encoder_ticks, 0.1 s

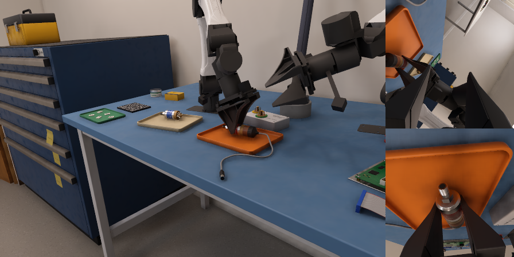R joints 42 -1 129 34 74 -42, 262 -91 21, 3 41 -91, -100 6 -1, 31. L joints 38 -26 153 -16 65 -78, 326 51 146, 40 -86 -32, 45 -12 88, 56. Camera 975 303 308, -75 -57 -33, -58 81 -7
2530,2035,3518,2432,2888,1572,31,2478,1754,3788,1865,2783,1158,56

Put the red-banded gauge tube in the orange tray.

2530,2036,3521,2416,2888,1572,21,2478,1754,3788,1865,2783,1158,56
